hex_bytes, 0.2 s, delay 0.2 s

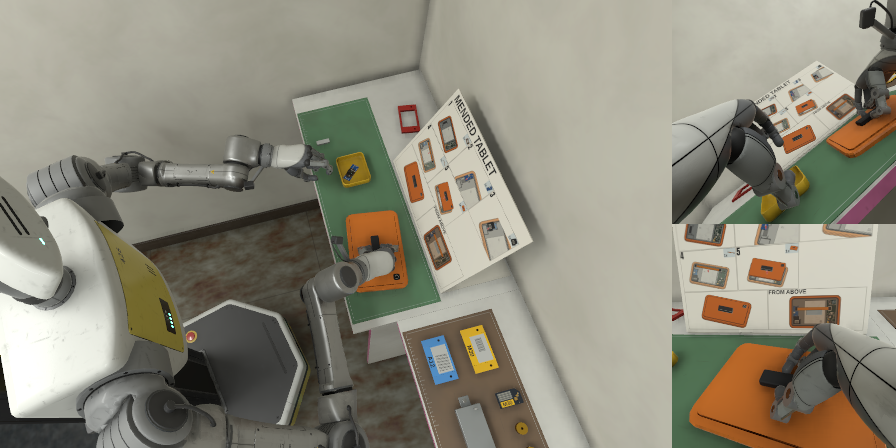R 44 1059 413, -6 80 60, 100 4 6, 9, tips 17 34 122, 19 70 122, 7 48 68, -11 47 60. L -94 988 599, 66 74 -6, -74 67 6, 23, tips 15 -24 122, 17 -78 124, 7 -47 80, -11 -43 71. Base. Camera 1075, -5 91 42, 100 6 0

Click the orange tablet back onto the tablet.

8377EC792800800800BA57F077B8017EA87480E8007E785B8007D9859800800800800800800C89800800800800800800800800800800800800800800800
